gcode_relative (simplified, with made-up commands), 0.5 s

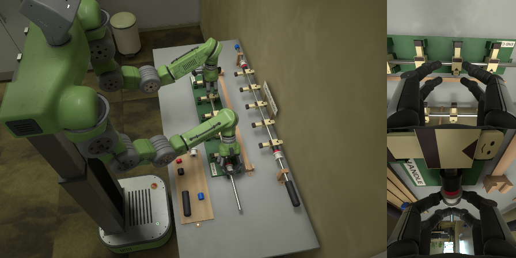R 540 -152 54, 1 -51 -86, 100 2 0, 20, tips 19 -17 146, 18 18 146, -18 4 141, -18 -5 141. L 525 273 135, -1 1 -100, -1 100 1, 38, tips 19 27 146, 18 -27 147, -18 -27 147, -18 27 147. Base. Camera 297 -705 1231, 8 56 -82, 99 -16 -1

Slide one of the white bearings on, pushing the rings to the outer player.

T1 G91 G1 X-0.4 Y13.4 Z-0.2 A0.0 B0.0 C0.0 S5.0
T2 G91 G1 X-0.1 Y-0.9 Z0.3 A0.0 B0.0 C0.0 S37.6
